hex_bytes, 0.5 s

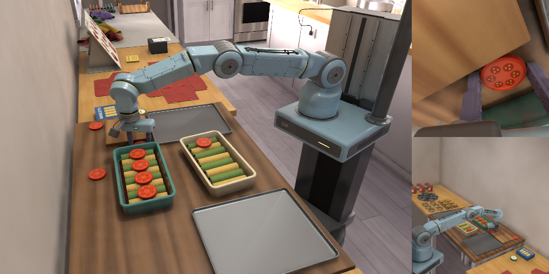R -250 602 904, 0 100 -7, 99 -1 -11, 50. Camera 616, 0 54 84, 100 0 0

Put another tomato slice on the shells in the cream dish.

80E8D5621800800800508
